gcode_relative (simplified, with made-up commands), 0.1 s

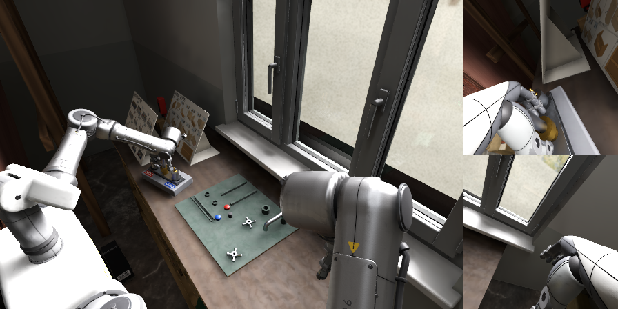R 455 -481 1223, 0 1 -100, 88 -48 0, 104, tips 9 -10 133, 25 112 135, 7 113 135, -11 113 131. L 593 485 872, 1 0 -100, 28 -96 0, 49, tips 13 -18 134, 25 -83 136, 7 -84 136, -11 -43 71. Base. Camera 101 -566 1690, 55 61 -57, 71 -70 -5

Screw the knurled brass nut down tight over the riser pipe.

T2 G91 G1 X0.0 Y0.0 Z0.0 A0.0 B0.0 C0.0 S49.8
